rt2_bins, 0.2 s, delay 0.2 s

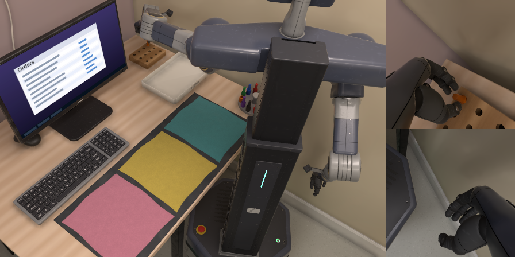R 62 -290 504, -30 0 -95, 96 0 -30, 30, tips 15 24 125, 21 69 125, 4 69 125, -12 70 122, -28 72 109. L 639 566 792, 0 0 -100, -84 -54 1, 19, tips 15 -30 124, 24 -63 125, 7 -64 126, -10 -40 66, -22 -40 59. Base. Camera -862 182 1843, 66 6 -74, 13 -99 4

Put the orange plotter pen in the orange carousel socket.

0 128 128 128 128 128 128 177 128 128 128 128 128 128 128 128 128 128 128 128 128 128 128 128 128 125 128 128 128 203 128 128 128 128 128 128 128 128 128 128 128 128 128 128 128 128 128 128
